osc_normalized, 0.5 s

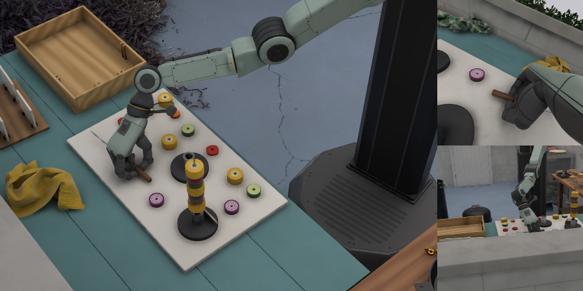R 720 -373 763, 4 26 -96, 99 -15 0, 4, tips 22 38 129, 25 69 131, 8 53 90, -14 48 79. Camera 1543 618 2275, -51 -43 -74, -64 77 -1

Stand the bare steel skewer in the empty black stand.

[-0.070, 0.087, 0.225, -0.069, 0.000, 0.012, 1.00, 0.006, 0.044, -0.012, 0.009, -0.035, -0.012, 0.001, -0.005, -0.046, 0.000, 0.000, -0.032]
